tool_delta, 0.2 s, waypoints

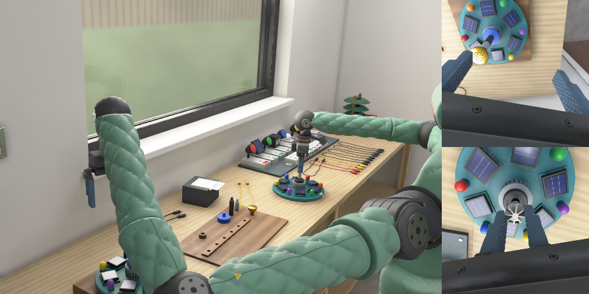R 359 699 1858, 0 100 0, -13 0 -99, 25. L -242 495 1075, 0 100 0, -81 0 -59, 110. Base. Camera 804, 1 31 95, 100 -4 0

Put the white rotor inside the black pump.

R501501507500500499494 L500500500500500500500 B500500500
